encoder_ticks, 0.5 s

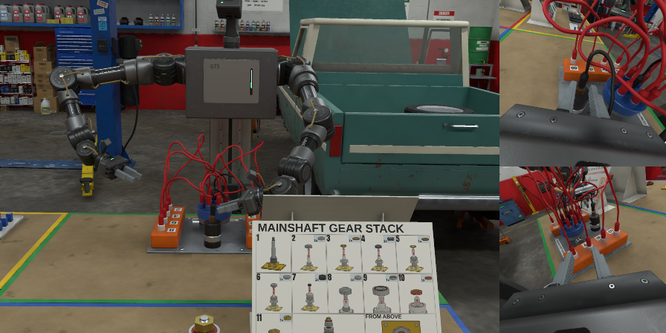R joints 56 83 -114 111 14 32 -132, 375 -339 175, 40 86 -32, 91 -42 0, 34. L joints 69 10 -107 45 -16 59 -131, 588 -28 139, -25 -90 -36, -97 26 0, 24. Torso joints 923. Base. Camera 2130 -23 697, -96 5 -26, 4 100 2
2689,2992,755,3310,2206,2412,549,34,2831,2160,825,2560,1870,2717,559,24,923,0,0,2048

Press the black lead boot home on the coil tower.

2690,2992,755,3311,2205,2410,549,34,2823,2132,828,2560,1875,2687,566,24,923,0,0,2048
